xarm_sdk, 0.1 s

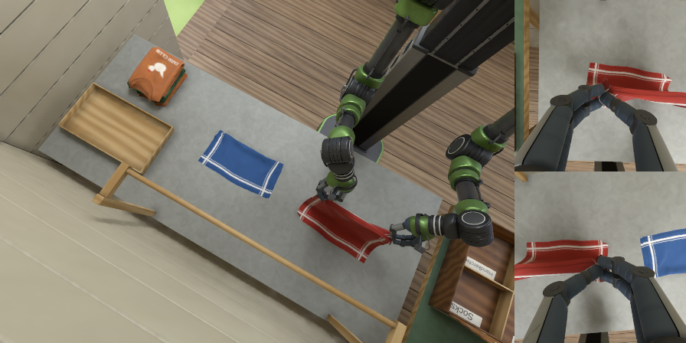R 607 -143 252, 34 -1 -94, -2 -100 0, 0, tips 0 -5 142, 12 5 144, -12 5 145. L 611 136 252, 33 0 -94, -2 -100 0, 0, tips 0 8 145, 12 -3 146, -12 -3 146. Base. Camera 867 -321 1157, -23 -8 -97, -50 87 5
right.set_servo_cartesian([606.7, -142.6, 252.3, -180.0, -19.6, -1.0])
right.set_gripper_position(0)
right.move_thumb(0.0, -4.7, 141.7)
right.move_index(11.5, 4.7, 144.2)
right.move_middle(-11.5, 5.5, 144.8)
left.set_servo_cartesian([610.7, 135.6, 252.3, -179.9, -19.3, -1.1])
left.set_gripper_position(0)
left.move_thumb(0.0, 8.0, 144.8)
left.move_index(11.5, -3.1, 146.2)
left.move_middle(-11.5, -3.5, 146.3)
base.move(0.0, 0.0, 0.0)

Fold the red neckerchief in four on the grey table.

right.set_servo_cartesian([576.5, -142.4, 227.6, -180.4, -18.6, -0.9])
right.set_gripper_position(2)
right.move_thumb(0.0, 11.4, 132.6)
right.move_index(11.5, -9.1, 137.3)
right.move_middle(-11.5, -9.3, 137.6)
left.set_servo_cartesian([580.6, 135.9, 228.6, -179.8, -18.7, -1.1])
left.move_thumb(0.0, -16.4, 130.8)
left.move_index(11.5, 15.6, 136.3)
left.move_middle(-11.5, 15.4, 136.3)
base.move(0.0, -0.1, 0.0)
